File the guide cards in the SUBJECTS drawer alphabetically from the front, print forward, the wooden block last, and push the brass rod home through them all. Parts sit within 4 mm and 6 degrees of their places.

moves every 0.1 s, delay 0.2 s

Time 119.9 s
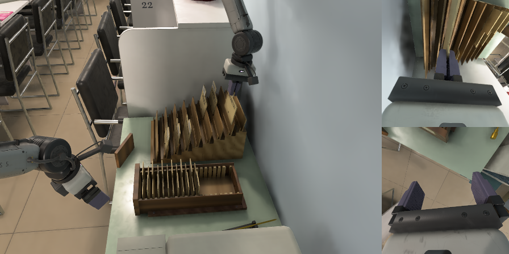C538 R439649376530592526565500424094e388560307 L538634471484599499402484492003e512525511

L476514452500500496500
L476514452500500496500
L475514453500500496500
L476514453500500496500
L476514453500500496500
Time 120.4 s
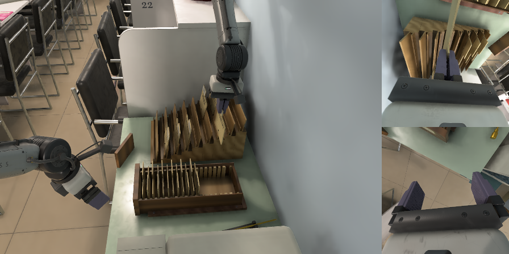C538 R439649375530592526565500424094e389560307 L525638446491600500401491492003e514535503

L477516454501500496500
L480523462501500496500
L485530472500500497500
L491528485
L497520494
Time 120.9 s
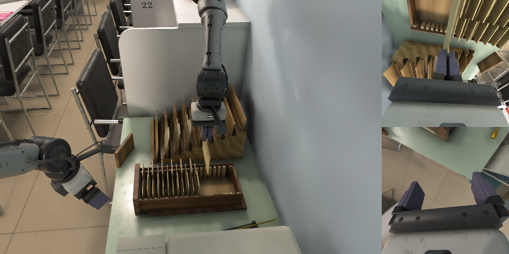C538 R439649375530592526565500424094e389560307 L513647423498600500400498492003e513552488

L500510499
hold
hold
hold
L501506501
